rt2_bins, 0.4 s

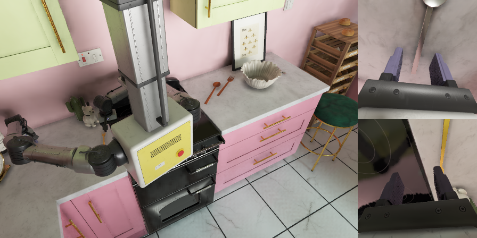R 364 76 111, 0 0 -100, 33 94 0, 56. L 641 482 28, 0 0 -100, -31 95 0, 51. Base. Camera -648 329 1055, 59 -42 -69, -62 -79 -5

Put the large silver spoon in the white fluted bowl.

0 128 128 128 128 128 128 103 127 128 120 128 128 126 167 128 128 128
